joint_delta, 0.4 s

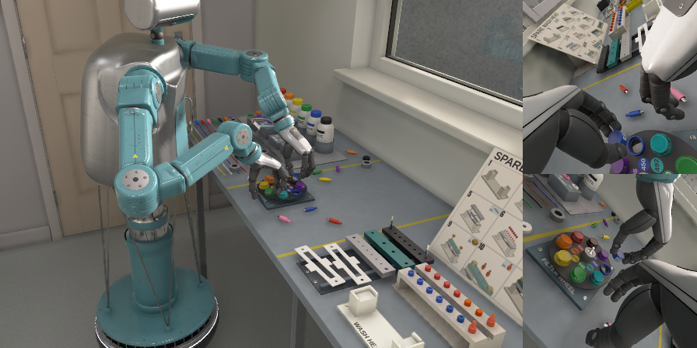R joints 14 63 -10 135 57 -71 16, 410 -268 72, 0 -1 -100, 87 50 -1, 54, tips 15 12 125, 24 81 126, 6 82 125. L joints 95 -10 -97 74 57 -61 60, 501 -186 89, -1 0 -100, -82 57 1, 18, tips 15 -29 124, 24 -61 126, 6 -63 125. Torso joints 264. Base. Camera 388 -1457 725, 1 89 -45, 100 0 1

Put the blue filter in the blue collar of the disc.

R499500500499499501499501t500500500i500500500m500500500 L443496515485441502491485t501487496i499507498m500505498
